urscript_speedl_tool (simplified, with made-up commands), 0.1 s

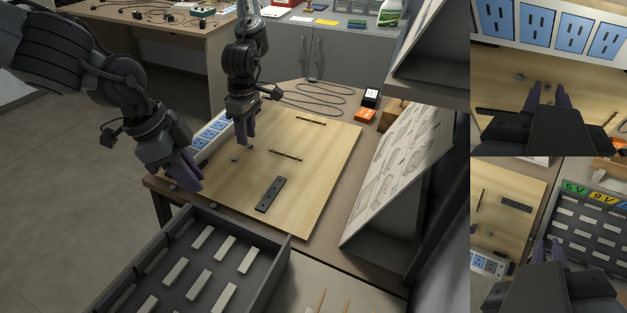R -83 375 399, 42 91 0, -1 0 -100, 16. L 16 482 683, 6 100 -4, 51 0 86, 31. Base. Camera 531, -2 63 78, 100 3 0

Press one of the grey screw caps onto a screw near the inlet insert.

right: speedl(in_tool([0.000, 0.000, 0.000, 0.00, 0.00, 0.00]), a=5)
right: rq_move(211)
left: speedl(in_tool([0.018, 0.006, 0.044, 0.00, 0.00, 0.00]), a=5)
left: rq_move(170)
set_base([0.000, 0.000, 0.00])
